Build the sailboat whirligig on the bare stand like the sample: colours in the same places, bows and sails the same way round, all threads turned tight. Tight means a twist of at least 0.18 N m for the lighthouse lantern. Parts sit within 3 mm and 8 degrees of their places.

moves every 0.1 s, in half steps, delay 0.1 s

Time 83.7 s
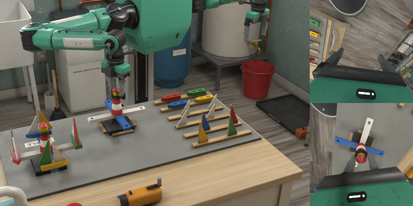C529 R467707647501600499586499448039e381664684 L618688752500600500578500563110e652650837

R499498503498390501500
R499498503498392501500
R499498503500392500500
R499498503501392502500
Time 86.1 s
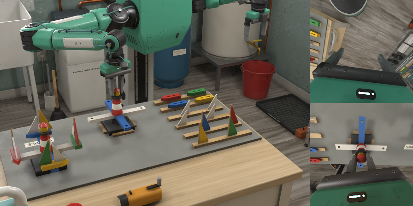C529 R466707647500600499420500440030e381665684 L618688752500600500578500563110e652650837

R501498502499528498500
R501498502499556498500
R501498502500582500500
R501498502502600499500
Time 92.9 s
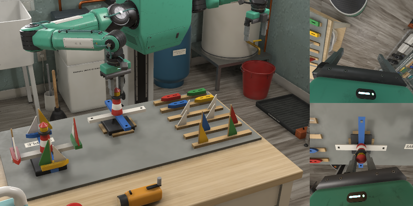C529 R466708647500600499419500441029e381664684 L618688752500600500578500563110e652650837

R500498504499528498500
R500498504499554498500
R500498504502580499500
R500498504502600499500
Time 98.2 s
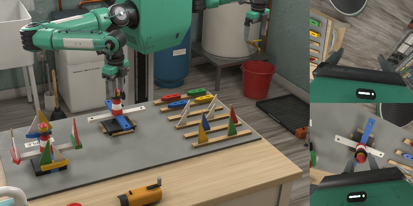C529 R467708647501600500547500588039e381664684 L618688752500600500578500563110e652650837

R499498503498392501500
R499498503498392501500
R499498503498392501500
R499498503500394500500
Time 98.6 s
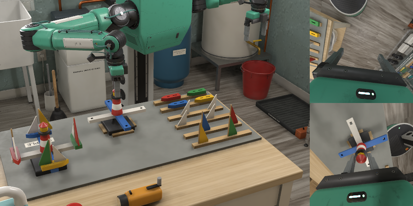C529 R466708647501600500477501597039e381664684 L618688752500600500578500563110e652650837

R499498503500392500500
R499498503498392501500
R499498503498392501500
R499498503498392501500
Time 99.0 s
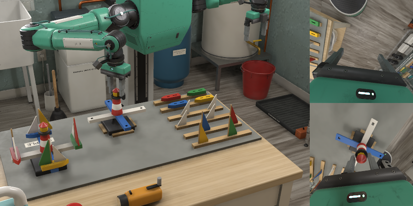C529 R466708647501600499409501542039e381664684 L618688752500600500578500563110e652650837

R499498503500392500500
R499498503500402500500
R499498503498420501500
R499498503498446501461
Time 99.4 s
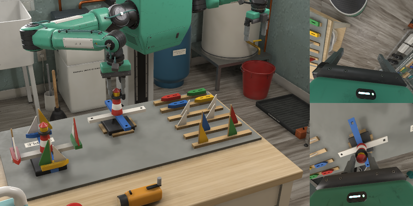C529 R466708647501600499406501465039e381664684 L618688752500600500578500563110e652650837

R499498503500476500500
hold
hold
R499498503500514500500
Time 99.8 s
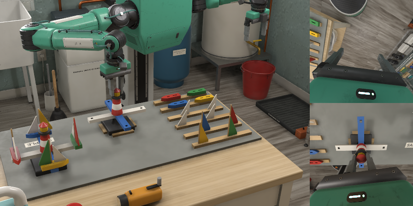C529 R466708647500600499418500443030e381664684 L618688752500600500578500563110e652650837

R499498503500540500500
R499498503501568497500
R499498503501592497500
R499498503502604499500
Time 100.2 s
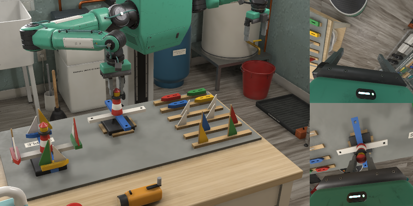C529 R466708647500600499405500469030e381664684 L618688752500600500578500563110e652650837

R499498503502608499500
R499498503499608498500
R499498503499608498500
R499498503499606498500
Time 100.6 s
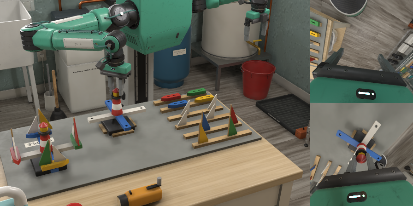C529 R466708647500600499411500546029e381664684 L618688752500600500578500563110e652650837

R499498503499606498500
R499498503499608498500
R499498503499608498500
R499498503500608500500
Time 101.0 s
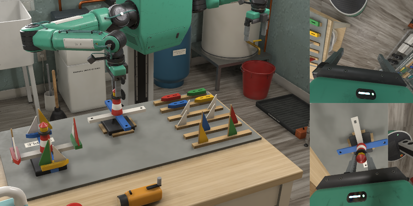C529 R466708647500600500472500596029e381665684 L618688752500600500578500563110e652650837

R497500504500608500500
R498500505500608500500
R498500505500608500500
R498500505501608497500
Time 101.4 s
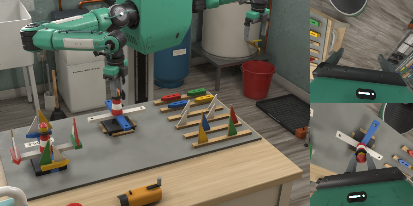C529 R466708647500600500550500586029e381665684 L618688752500600500578500563110e652650837

R498500505501608497500
R498500505502606499500
R500500504502606499500
R500500504502608499500
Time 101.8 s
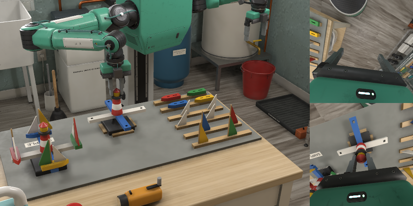C529 R466708646501600499595500533029e381664684 L618688752500600500578500563110e652650837

R500500504502610499500
R500500504500600500500
R499498503500584500500
R498498501499558498500
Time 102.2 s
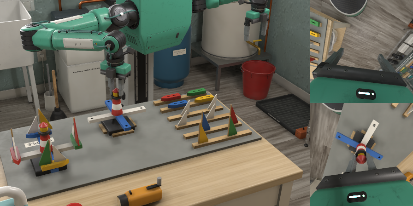C529 R466708647501600500586499449031e381664684 L618688752500600500578500563110e652650837

hold
R499498503500508500500
hold
hold
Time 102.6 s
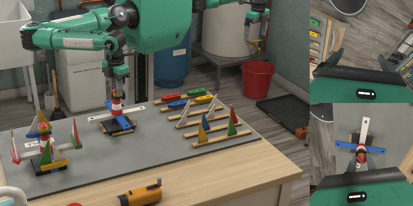C529 R467708647501600500571499429030e381664684 L618688752500600500578500563110e652650837

R499498503500522500500
R499498503500540500500
R499498503500548500500
R499498503500546500500
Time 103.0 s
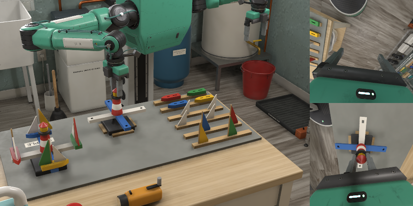C529 R467708647501600500563499422030e381664684 L618688752500600500578500563110e652650837

R497498504500530500500
hold
hold
R497498504500502500513
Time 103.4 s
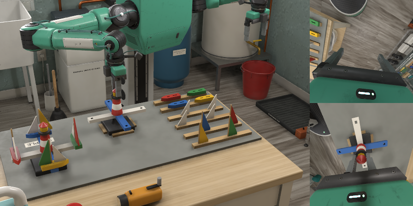C529 R467708647501600500542499409030e381664684 L618688752500600500578500563110e652650837

hold
hold
hold
R501496502
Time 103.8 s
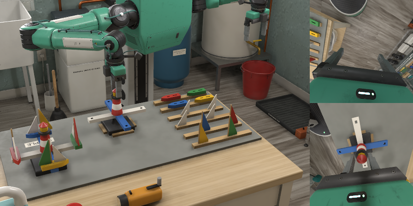C529 R466708647501600500541499409043e381663684 L618688752500600500578500563110e652650837

R501482502
R499464503
R499442503
R499432503e518530479
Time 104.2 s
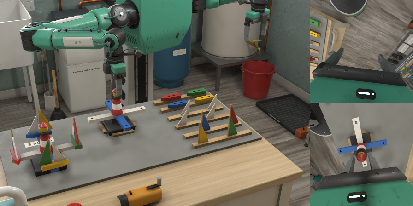C529 R466705647501600500541499409043e381665683 L618688752500600500578500563110e652650837

R499442503e518522479
R499460503e518520483
R499478503
R499492503
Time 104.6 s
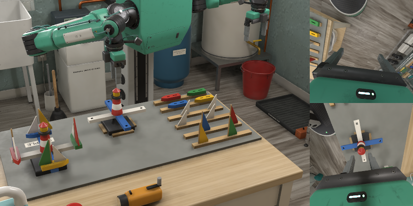C529 R466693647501600499541499409043e384669680 L618688752500600500578500563110e652650837

hold
hold
hold
R502500504500498500500
R506500506500492500500
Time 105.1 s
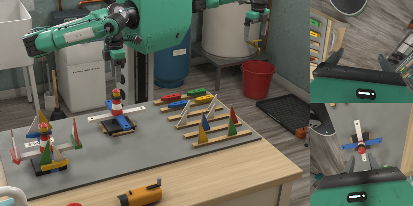C529 R466692647501600500541499409043e385669680 L618688752500600500578500563110e652650837

R512502509501482497500
R518504513501472497500e512506489
R525506516501464497500e511506487
R533506518500456496500e518510483
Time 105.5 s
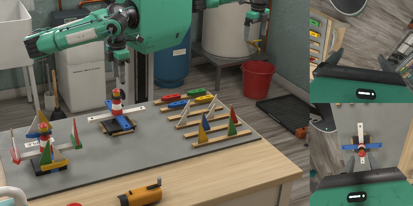C529 R469693648502600500552499415043e386671679 L618688752500600500578500563110e652650837

R538508523502448495500e523512480
R542508527502442495500e522508479
R546506530500436496500e529504475
R547502531497430495500e529504475
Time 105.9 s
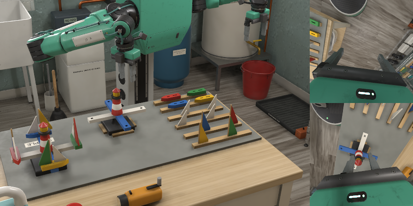C529 R478695653505600503584497446043e390672675 L618688752500600500578500563110e652650837

R549502535497426495500e529496475
R546502539498424496500e531492474
R544500538496424497500e536486474
R541498537496424497500e532482475
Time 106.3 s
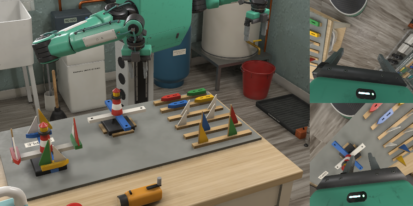C529 R489696660506600504600494499043e397671670 L618688752500600500578500563110e652650837

R538498536495426498500e535478476
R533498535496430500500e533478477
R527496533496434500500e529474482 Le500500496
R521496530496440502500e526472486 Le500502496
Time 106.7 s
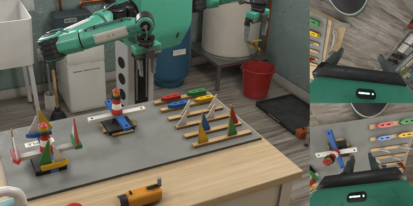C529 R496696667504600503589495546043e404666665 L618688752500600500578500563110e652650837

R514496526495446503500e521472488
R513498523496454502500e518478490
R508498518496462502500e517480493
R505498513497472504500e512482493
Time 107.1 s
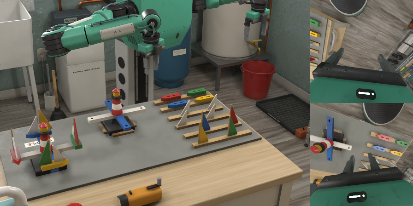C529 R500695673502600501560498580043e408661662 L618688752500600500578500563110e652650837

R503496510499480503500e513484495
R501498506500490500500
hold
R498498501500500500500
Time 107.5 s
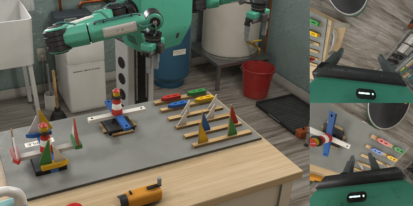C529 R501695674500600500549500587043e410657662 L618688752500600500578500563110e652650837

hold
hold
R511508512500494500500
R525518525500486500500
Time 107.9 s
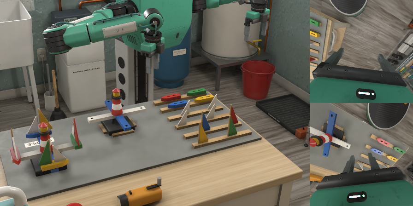C529 R501695674500600500549500587043e410657662 L618688752500600500578500563110e652650837

R544530538500476500500
R558538548499470498500
R568544556499464498500
R569548560500462500500e597512469
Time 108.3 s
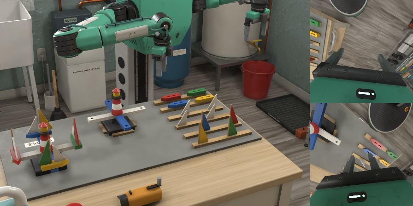C529 R510701681500600500534500594043e421659657 L618688752500600500578500563110e652650837

R570548562500462500500e605510475
R571548559499462498500
R571548559499462498500
R569548560499462498500
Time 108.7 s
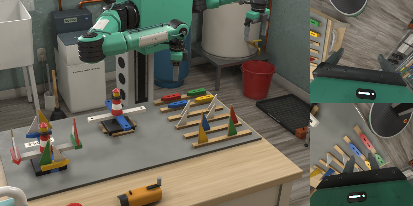C529 R527714696500600500502500600043e443661651 L618688752500600500578500563110e652650837

R569548560501462497500
R569548560502462499500
R565546556500464500500e597524511
R559542550499468498500e586518515
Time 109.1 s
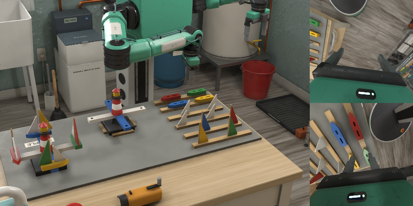C529 R543725708500600500473500596043e467668651 L618688752500600500578500563110e652650837

R544530538499476498500
R528520526499484498500
R511508512501492497500
hold
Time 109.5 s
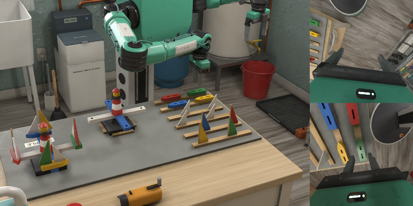C529 R552731716501600500458501591043e482671654 L618688752500600500578500563110e652650837

R497498499500500500500
hold
R497500499
R494518497
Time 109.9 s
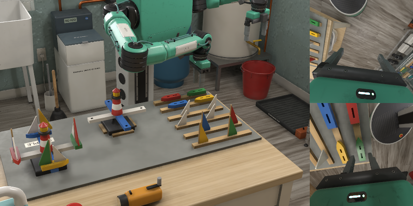C529 R552731716501600500458500591043e482671654 L618688752500600500578500563110e652650837

R491536496498500501500
R492542498
R496538500
R498524501
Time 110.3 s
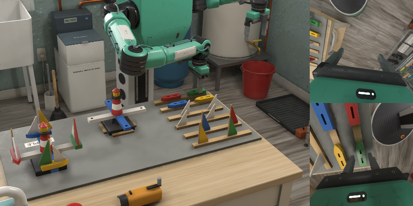C529 R551738715500600499458501591043e482675654 L618688752500600500578500563110e652650837

R498508501500500500460
R498500501500500500460
R498500501500500500472
hold
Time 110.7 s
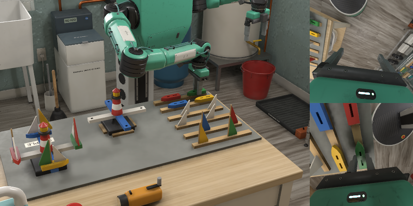C529 R551741715500600499458501591025e482677654 L618688752500600500578500563110e652650837

R496496502
R496480502
R497462499
R491446491500506500500
R479442482500514500500
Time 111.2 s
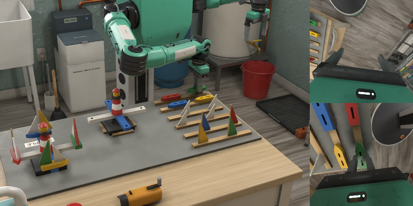C529 R551737715500600499458501591025e482675654 L618688752500600500578500563110e652650837

R457458464500530500500
R438478445502544499500e409484484
R424488432502552499500e388488486
R418488426500558500500e377492492
